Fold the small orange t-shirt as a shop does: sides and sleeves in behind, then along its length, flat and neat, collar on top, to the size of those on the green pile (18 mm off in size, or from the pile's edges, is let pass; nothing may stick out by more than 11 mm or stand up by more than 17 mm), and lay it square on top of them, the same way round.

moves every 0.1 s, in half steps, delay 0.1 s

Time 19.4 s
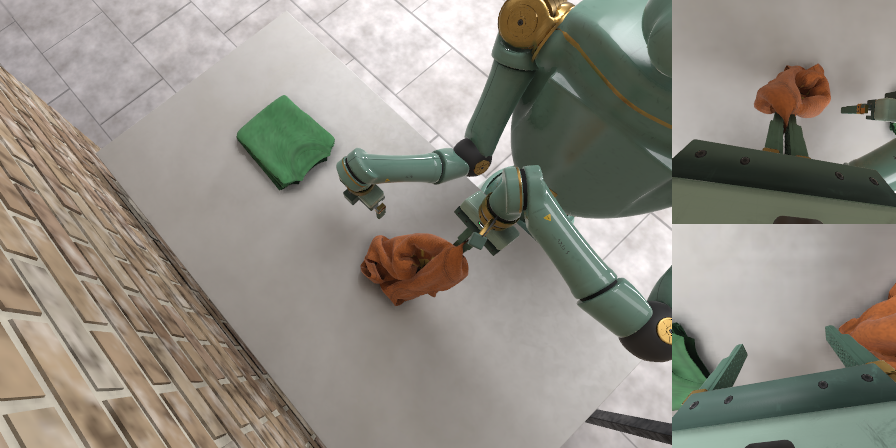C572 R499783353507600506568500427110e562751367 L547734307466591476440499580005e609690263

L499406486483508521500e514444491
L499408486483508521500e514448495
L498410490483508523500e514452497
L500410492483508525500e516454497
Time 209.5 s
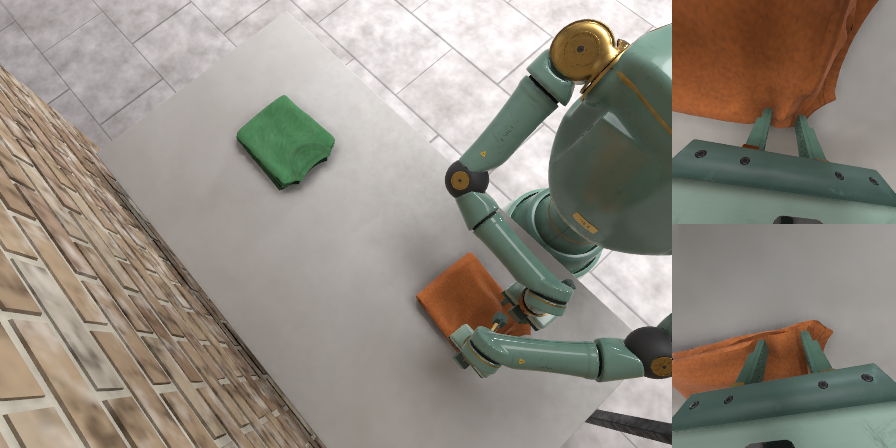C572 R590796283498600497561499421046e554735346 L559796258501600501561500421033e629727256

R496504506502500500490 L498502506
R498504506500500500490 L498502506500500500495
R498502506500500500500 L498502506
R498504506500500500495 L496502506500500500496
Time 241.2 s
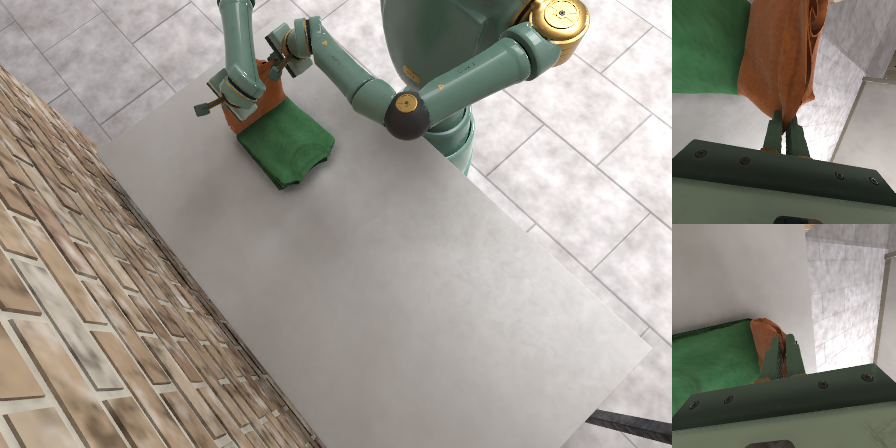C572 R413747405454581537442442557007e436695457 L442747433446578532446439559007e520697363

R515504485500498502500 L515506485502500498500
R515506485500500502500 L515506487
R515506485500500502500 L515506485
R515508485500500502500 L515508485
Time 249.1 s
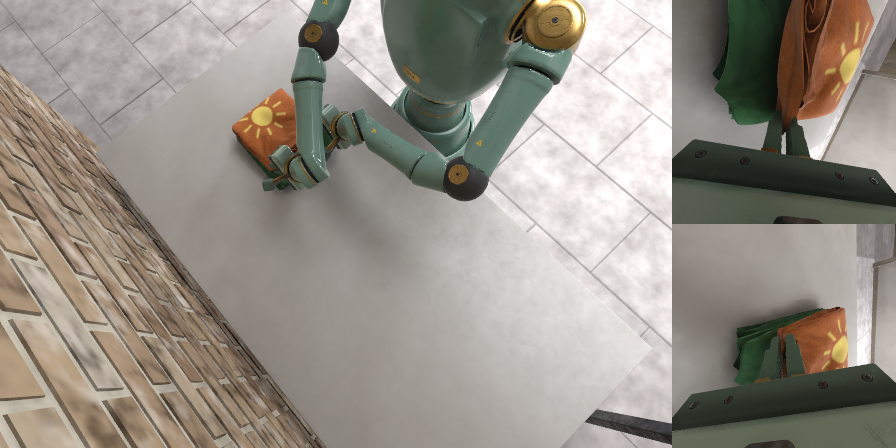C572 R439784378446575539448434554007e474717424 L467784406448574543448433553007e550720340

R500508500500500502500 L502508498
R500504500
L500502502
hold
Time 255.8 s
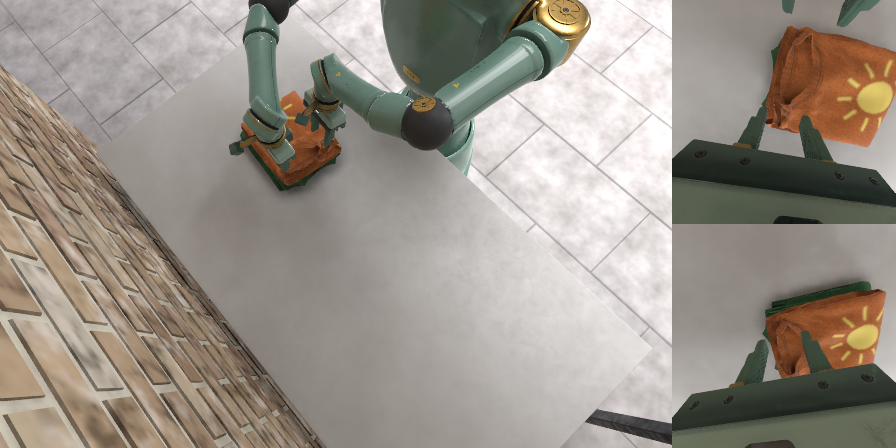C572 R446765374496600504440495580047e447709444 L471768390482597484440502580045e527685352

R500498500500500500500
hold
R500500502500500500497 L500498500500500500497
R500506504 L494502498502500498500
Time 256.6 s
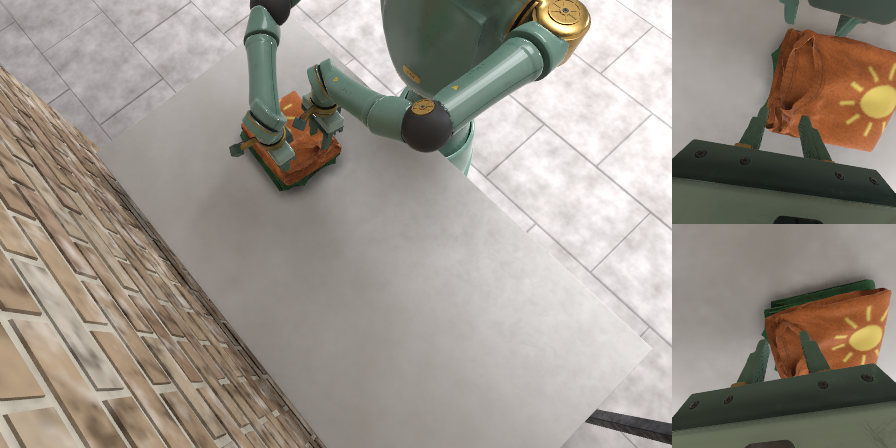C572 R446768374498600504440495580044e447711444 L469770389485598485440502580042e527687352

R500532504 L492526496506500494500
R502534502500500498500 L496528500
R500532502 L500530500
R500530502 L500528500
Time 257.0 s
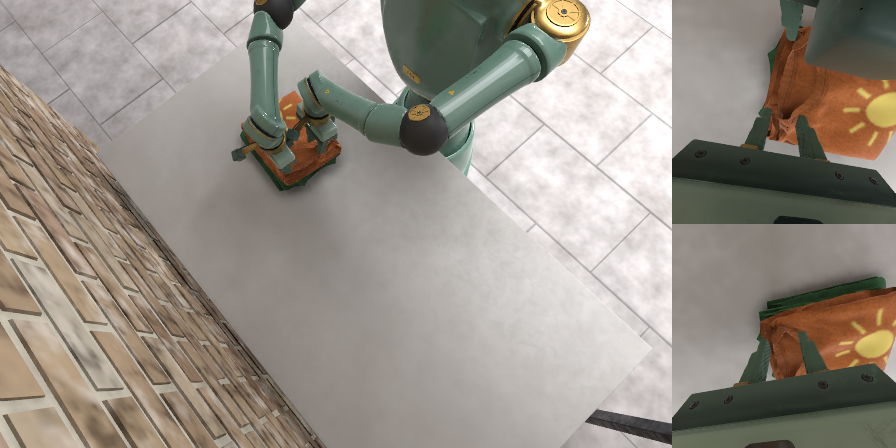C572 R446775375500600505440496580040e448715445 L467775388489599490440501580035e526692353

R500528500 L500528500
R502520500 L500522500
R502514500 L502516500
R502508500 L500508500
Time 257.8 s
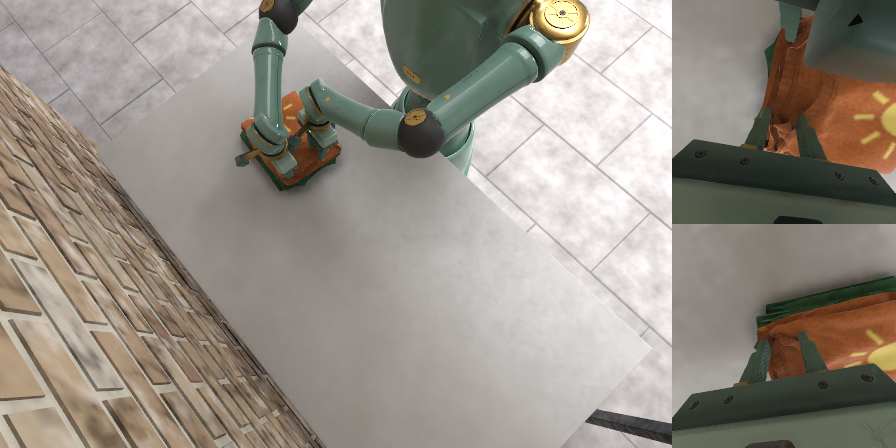C572 R446782376500600505440496580040e450718444 L467782387489599490440502580035e526697354

hold
R502498498500500500495 L504500500500500500496
R502498496
R502498496500500500492 L504500500500500500495
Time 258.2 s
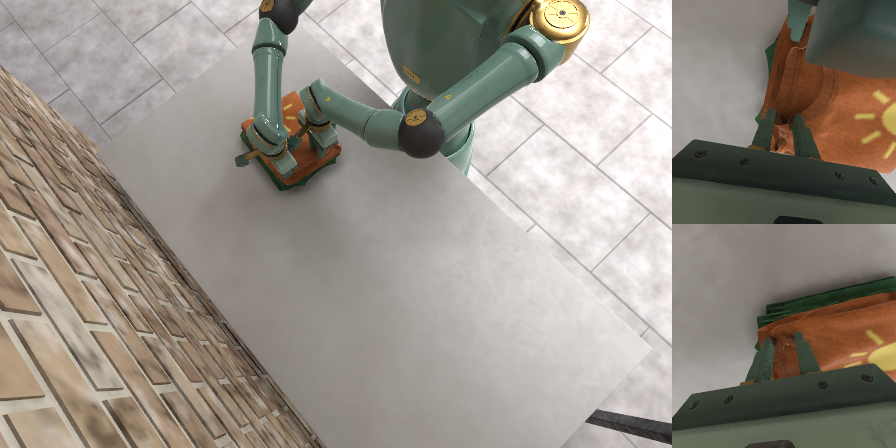C572 R446782375501600505440496580030e450718444 L467782387489599490440502580025e526697354

R500500498
R500500498500500500496 L502498498500500500496
R502500496 L502498498
R502498496500500502494 L504498500500500500495
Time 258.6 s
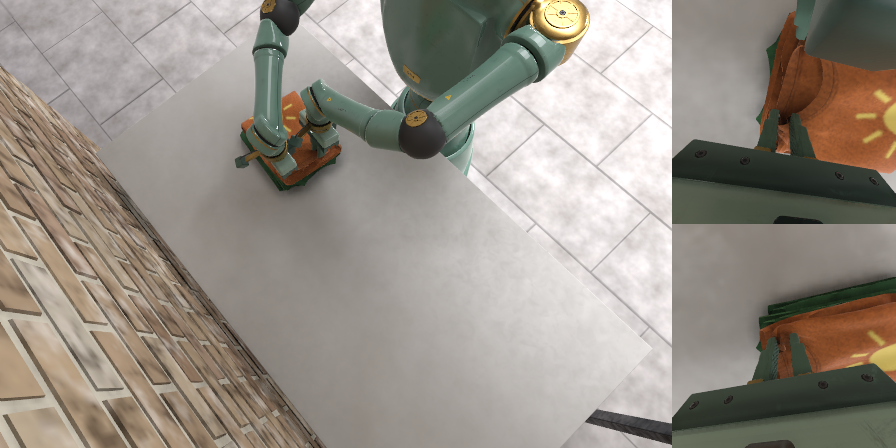C572 R446782374501600505440496580018e451718443 L468782387489599490440502580016e526697353

R502498496 L504500500
R502498498500500500494 L504500500500500500494
R502500498500500500494 L504500500500500500494
hold
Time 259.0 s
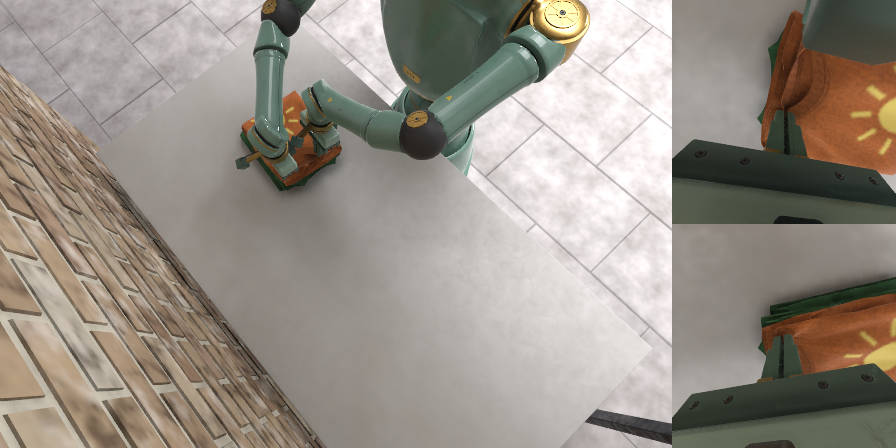C572 R446782374500600505440496580003e452718442 L468782387489599490440501580003e527697353

hold
R500498500 L500498500
hold
hold
L502500500
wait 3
R502496500 L502496500502500502500
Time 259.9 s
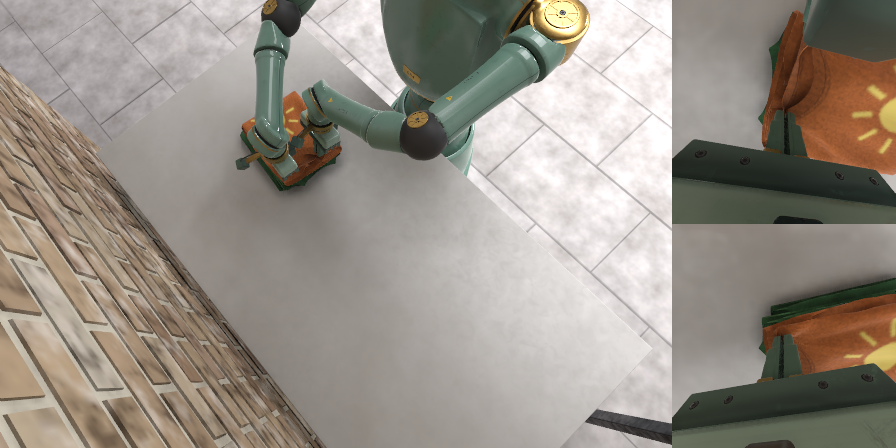C572 R446782373500600505440496580003e452718442 L469782387489599490440501580003e527697353

R504494498502500502500 L502494500504500504500
R504492496504500504500 L502490498506500506500
R506490496506500506500 L504490496508500506500
R506490496508500506500 L504492498508502508500
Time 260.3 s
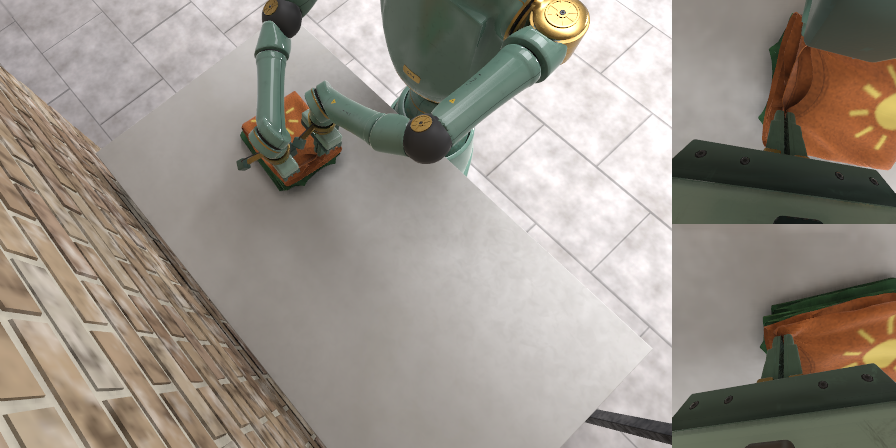C572 R446781373498600507440493580003e452717441 L469781386486599493440497580003e528697351

R506494494508500506500 L504494498508502508500
R504496494508500508500 L504496496508500508500
R506496494506500508500 L504498494508500508500
R506498496506500508500 L506498496508500508500
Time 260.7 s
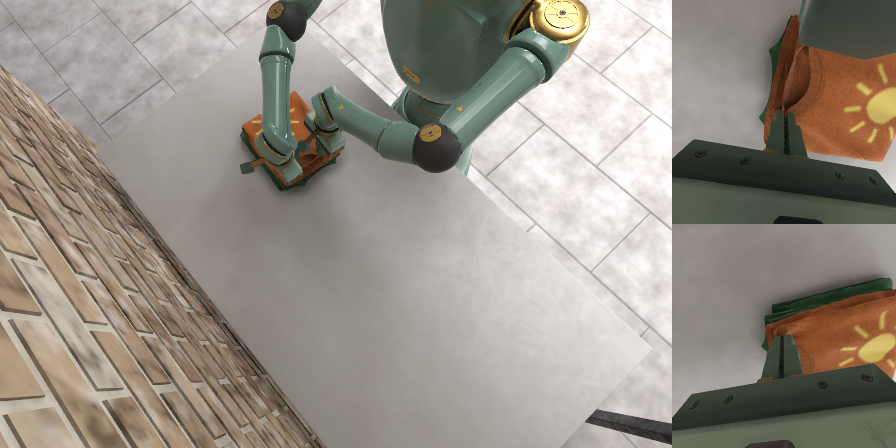C572 R448780372493599513441485579003e456715437 L470780386480598498441489580003e532697346

R506498496508500508500 L506498496508502508500
R506498494508500508500 L506498494508502508500
R508498492506500508500 L506498494508500508500
R506498494506500508500 L506498494508500508500
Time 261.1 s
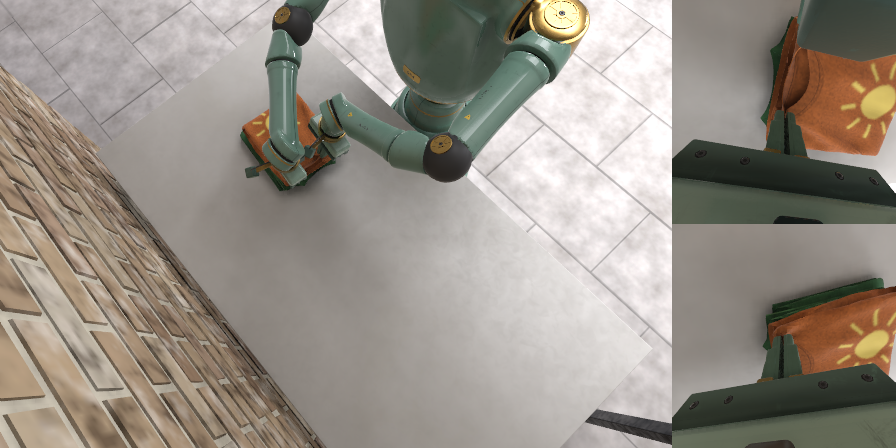C572 R449780371487598518442478578003e459714433 L471780385474596504443481580003e537699342

R504496496506498506500 L506498494508500508500
R504498496506498504500 L504500496506500506500
R504498496504500504500 L504500498504500504500
hold
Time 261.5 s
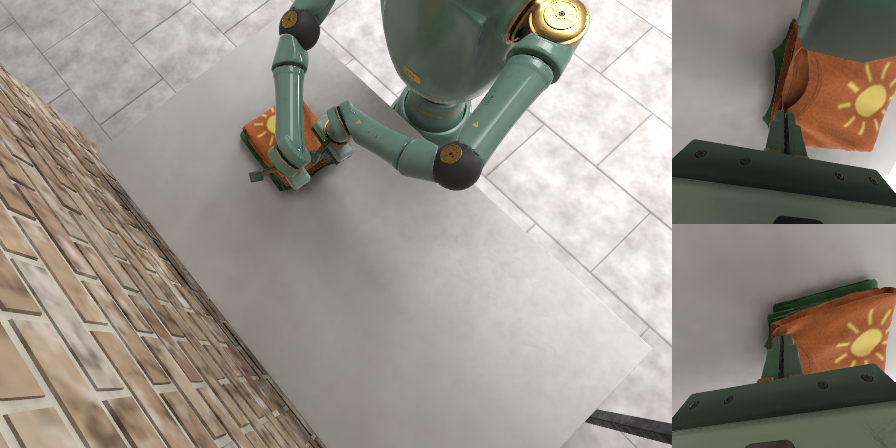C572 R450780370483596522442473577003e464713429 L472780383469595508444475579003e542700339

hold
hold
hold
R502506502502500506500 L500504500504502504500
R502512502506500510500 L500508500508502508500
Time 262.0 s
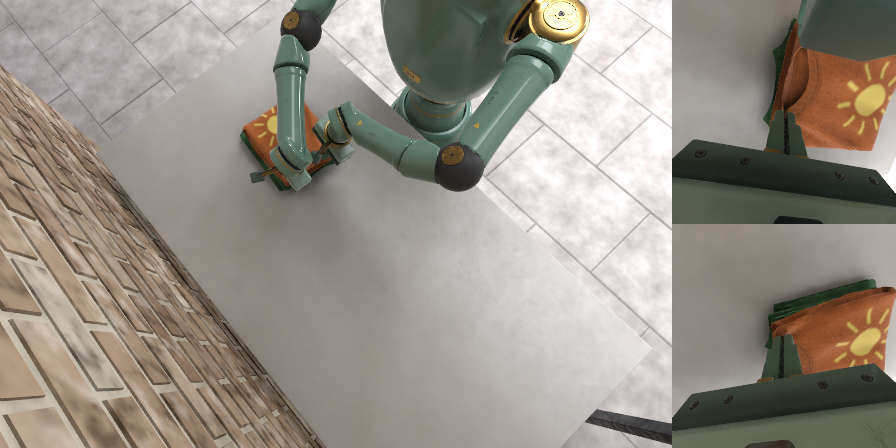C572 R450780369483596522443472577003e465713428 L472780383469595509444474579003e542700338

R504514500509500512500 L502512498510502510500
R504512498510500510500 L504514498510500510500e522516489
R504510498506500506500 L504514498
R502510498502500502510 L504512498502500502510
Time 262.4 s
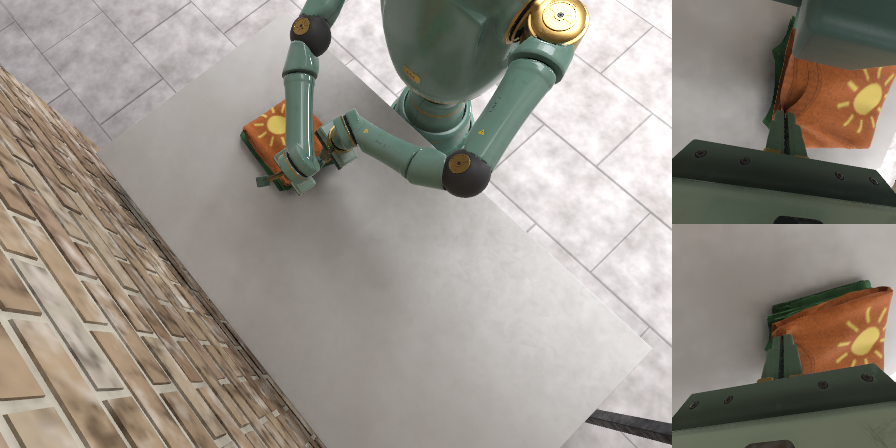C572 R451783369476593527445464575003e471714425 L472782383463592515446466577003e547704336

R504508496496500498500 L504508496498500498500
R508506494494498496503 L506506492494500496510
R506504494490498492500 L504502494490500492500
R504502498487500487505 L502500498489498488505
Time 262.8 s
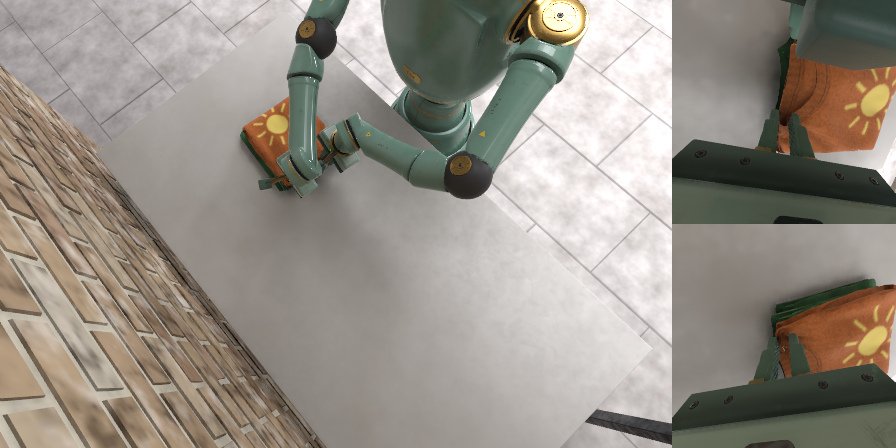C572 R451784368476594526444465575015e473714424 L473784382463592514446467578015e547705336

R504500498483500483500e447502534 L504500496483498483500
R506500496481500481504 L506500494481498481504
R508500490481500481500 L508500490481498481500
R510500488481500483500 L510500488481498483500
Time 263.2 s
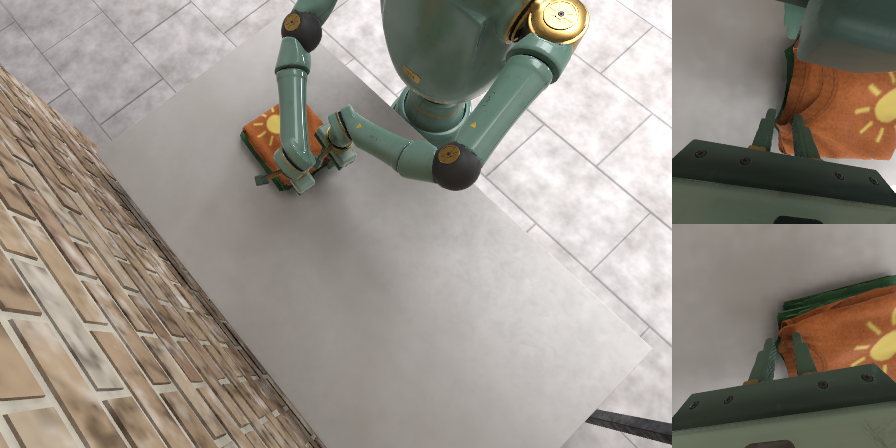C572 R452785368486598515441480578024e464715430 L474785381473596503443481580024e541701340

R512500489485500485500 L512500489485498485500
R512500491489500488500 L510498488487498487500
R512498491490500490500 L510500488490498492500
R510498490492500494500 L510500490492500494500
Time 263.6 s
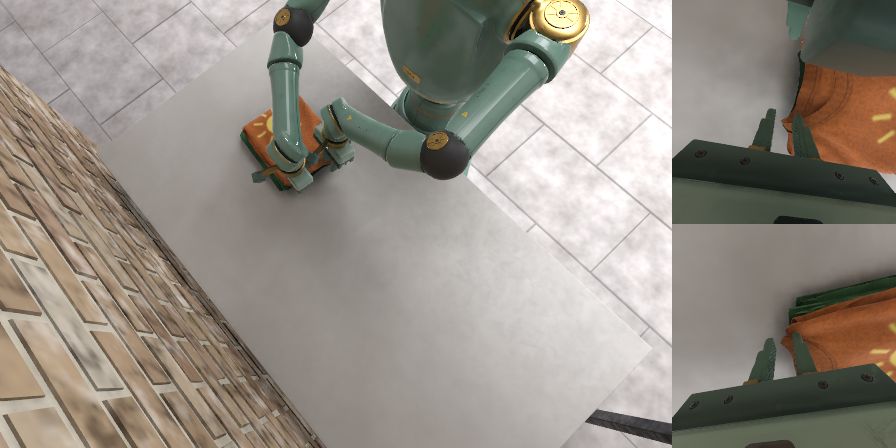C572 R455785365497600504440495580024e459717434 L476785378484598492440497580024e536698343

L506500494496500496500
R504500498498500498500
L502498500
hold
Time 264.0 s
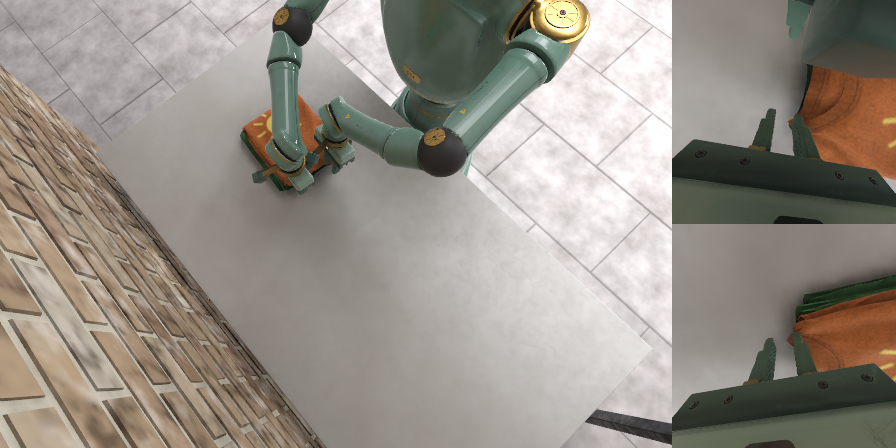C572 R456785364500600500440500580024e459717435 L477785377487599489440501580024e535697344

hold
R500484500 L502484502
R500466502 L502468502
R498450506 L500450508
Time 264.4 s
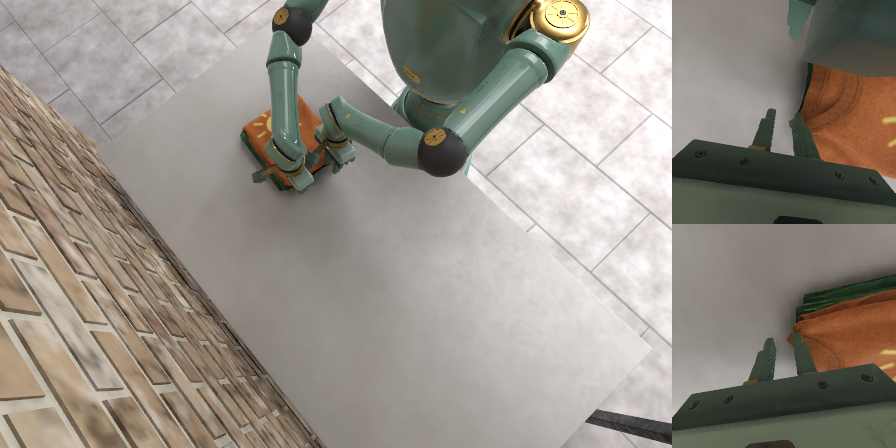C572 R456784364500600500440500580024e458717435 L477784377487599489440501580024e535696344

R493442512 L497442518502500500500
R481440523 L489440532504500500500
R471444535 L482446541504500500500
R466456541 L476456549504500500500
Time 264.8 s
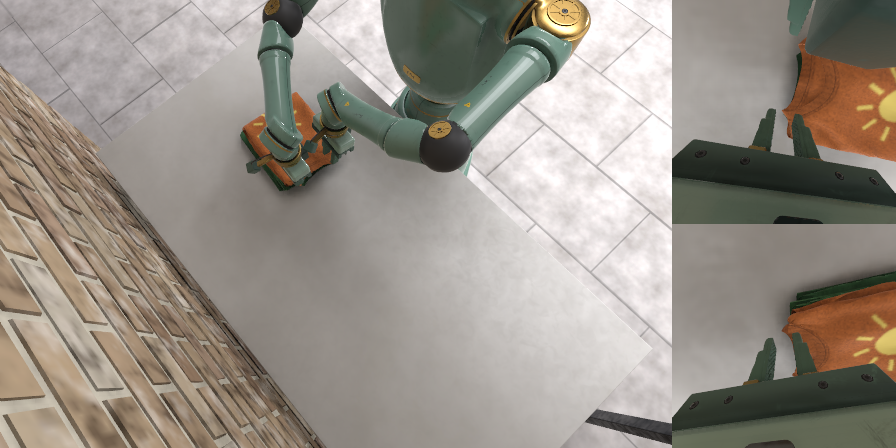C572 R454773366500600500440500580024e453713438 L476773380487599490440500580024e534689344

R464466543 L476468551506500500500
R462476544 L474476553506500500500
R460482548 L474480555506500500500
R460484550 L471484561508502498500
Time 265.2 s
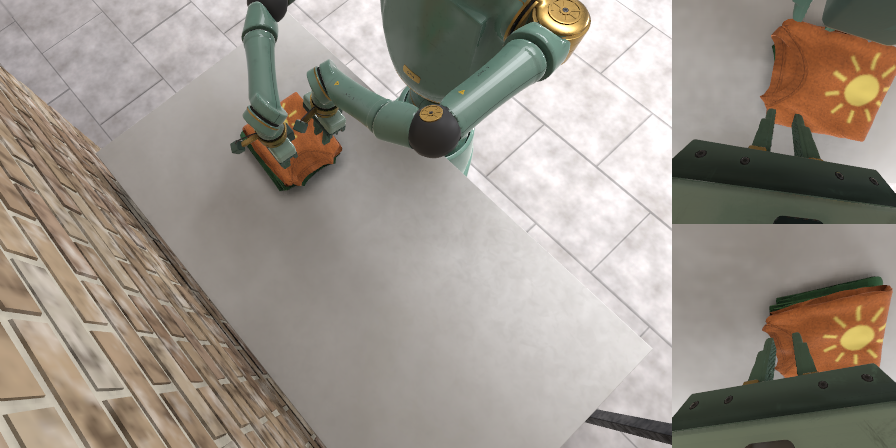C572 R447765375500600500440500580024e444710447 L471765391486599494440497580024e529685349

R458486552 L471486565508502498500
R456488554 L469488567508500500500
R458492554 L469490565506500500500
R460494554 L469494565506500500500
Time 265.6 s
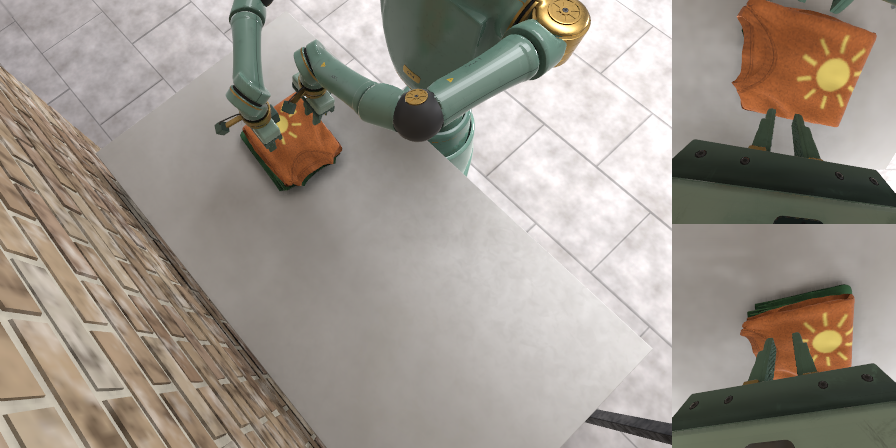C572 R437762385500600500440500580024e438709458 L465763404487599499440493580024e523686358

R460496552502500500497 L467496563506500500497
R460502550 L467502559
R464510549 L468508555502502500500
R466516547 L470516551
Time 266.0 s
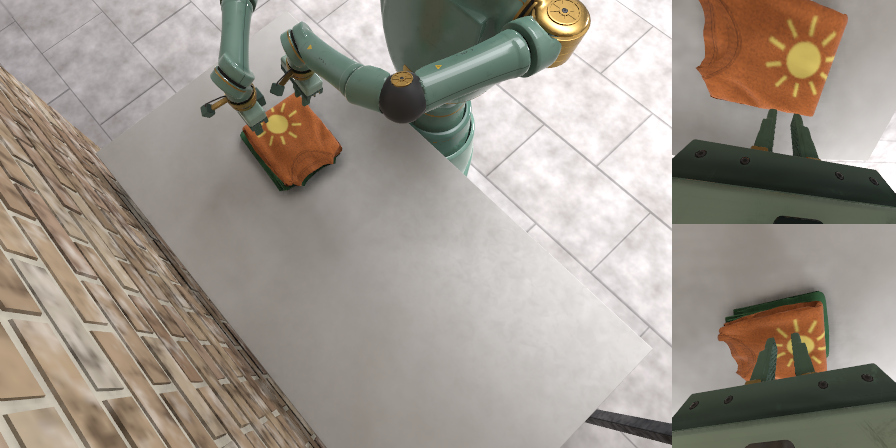C572 R429762396500600500440500580021e434708468 L458762417488599502440491580021e517688369

R470518541 L472518545
R479518531 L478518535
R487512521 L485514523
R494506510 L493506512
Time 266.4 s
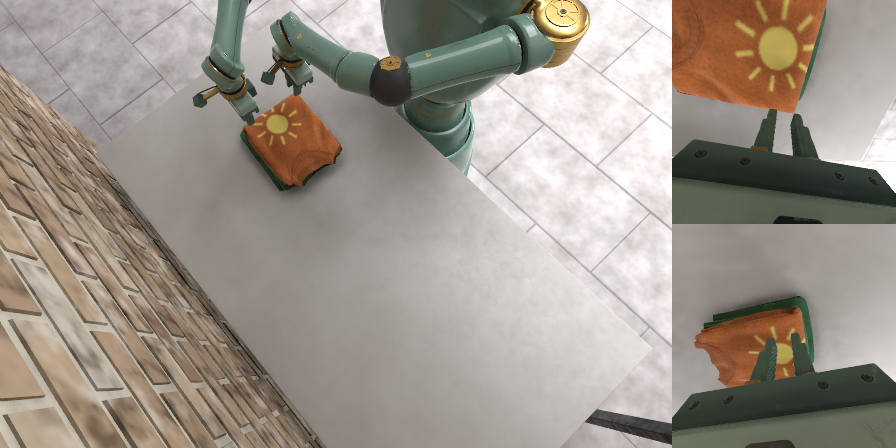C572 R423766405500600500440500580021e433710476 L452766426489599503441491580021e513693380

hold
R500500500
hold
L500500500
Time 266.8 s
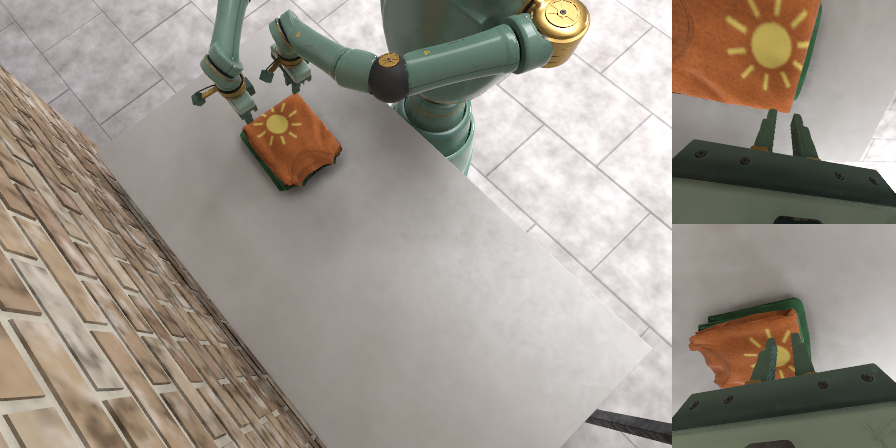C572 R422767406500600501440500580021e433711477 L451766428488599503441491580021e512694382

hold
R500502500500500500496 L500502502502500500496
R498506502 L500508504502500502500
R494514504500500500495 L500514506502500502493
R492518504 L502520510504500502500
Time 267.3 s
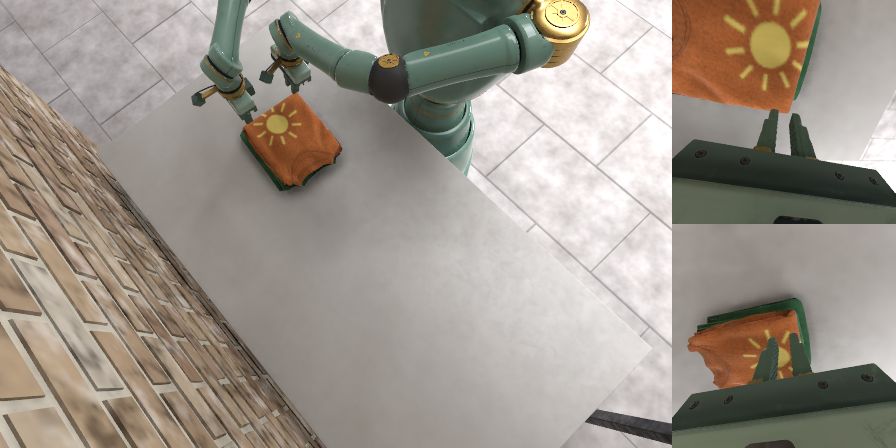C572 R421767406500600501440500580017e433711477 L451767428488599504441490580017e512694382

R490522504500500500496 L499522512504500502496e504526500
R490524504 L500524510504500502500
R494524504 L500524508504500502500
R494522502 L500524506504500504500
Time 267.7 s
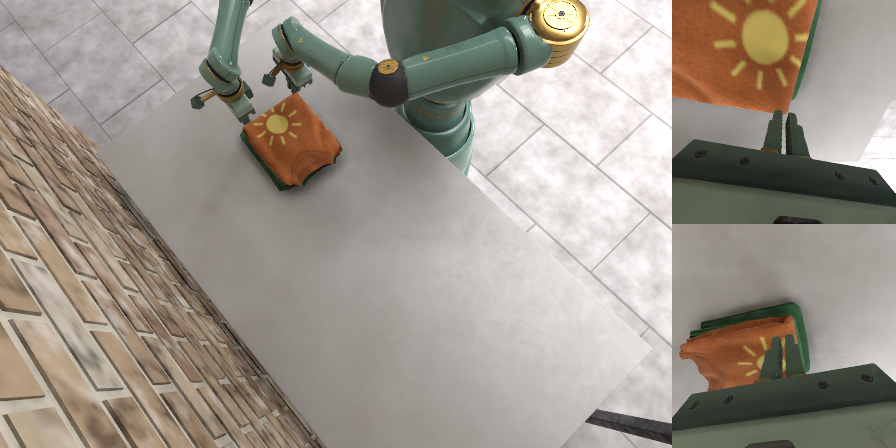C572 R419772407500600501440500580007e433713477 L451772430486599506441487580007e513699382

R496524502498500500493 L500522504504500504493
R500524500 L502524504504500502500
R500524500 L500524502
R500524500 L500524502
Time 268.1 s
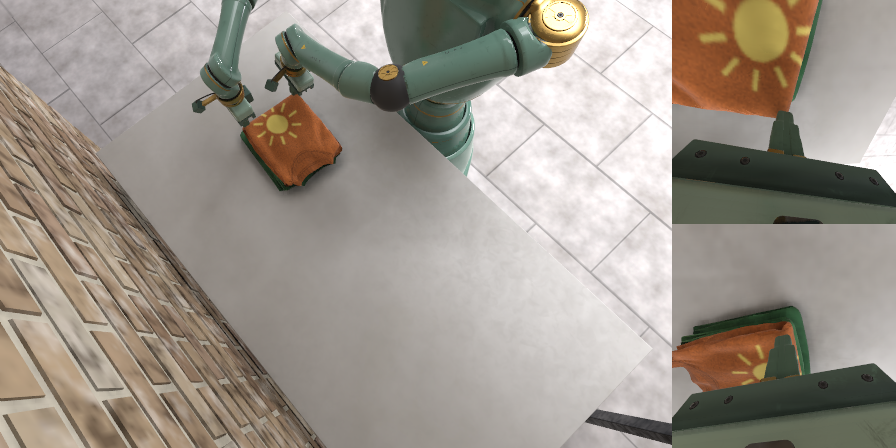C572 R418777407501600500440500580000e434716477 L451777431485598509441484579000e513703382

R500526502 L502524500
R502524500 L502524500e506528504
R500524500 L500522500e508532504
R500522500 L500522500e508528506
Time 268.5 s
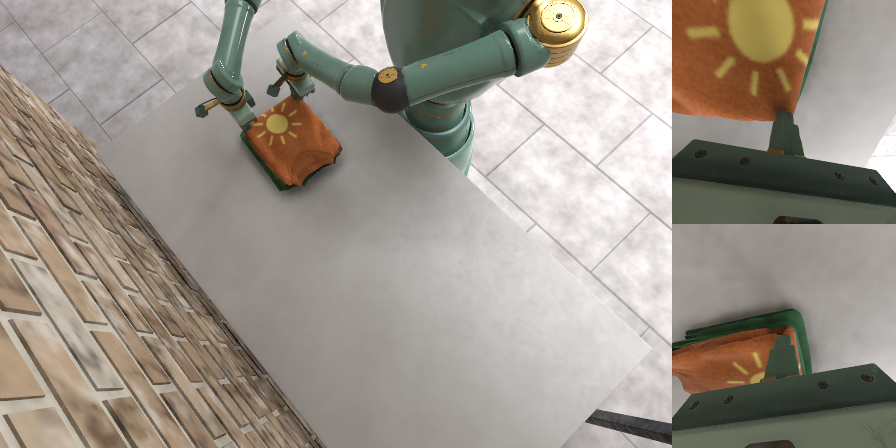C572 R418783407501600500440500580000e436719477 L451783431485598509441483579000e514707384

R502518500 L500518500e508520504
R502514500 L502514502e506518504
R500510500 L502510500e504514502
R500506500
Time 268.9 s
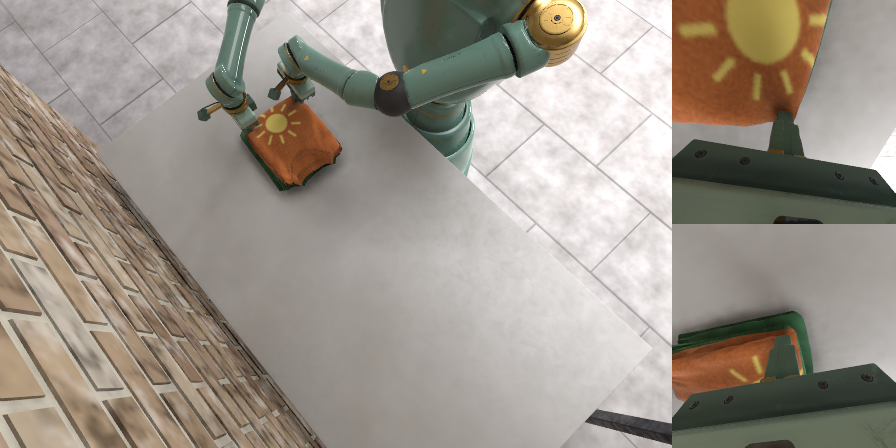C572 R418786407500600500440500580000e437720476 L451786431484598509441483579000e515712385

hold
hold
R500496500 L502498500
R500486502 L502488500
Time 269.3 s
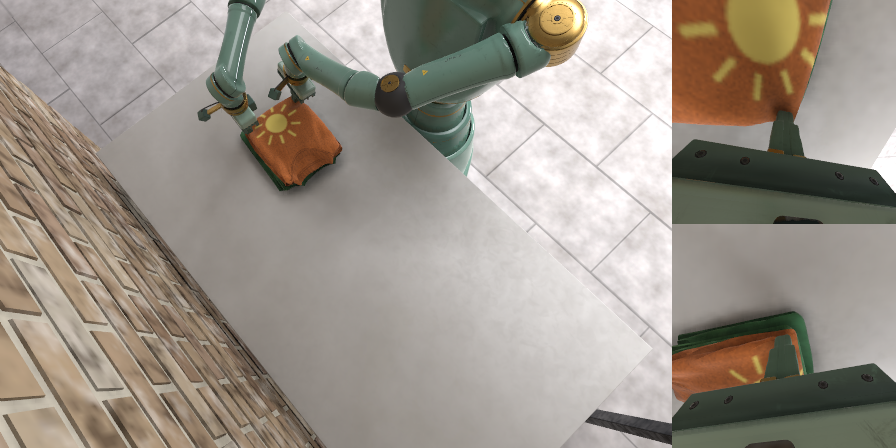C572 R418786407500600500440500580000e437720476 L451786431484598509441483579000e516712385

R500476500 L500478500
R502466500 L500468500
R502464500 L500466500500500502500
R502470502 L500472498498500502500
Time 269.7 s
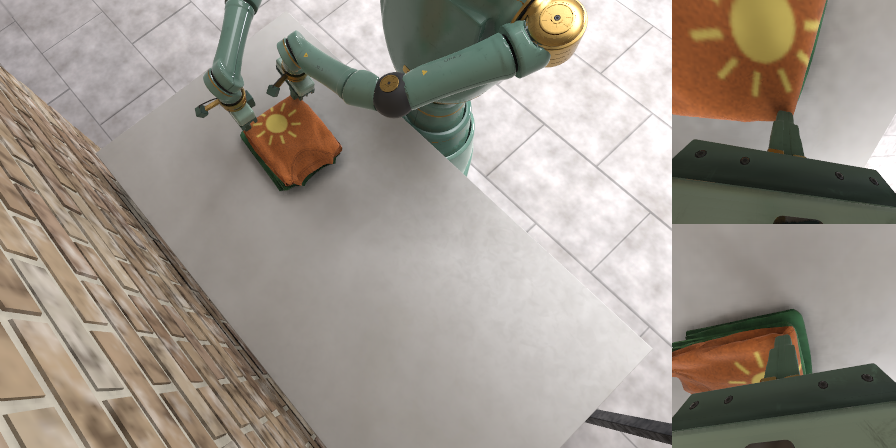C572 R418781407500600500440500580000e435718477 L451781431484598509441483579000e515710383

R506474504 L492476492496500504500
R514478509 L485478487494500506500
R517482513 L479480483494498506500
R519484513 L477484481496498506500
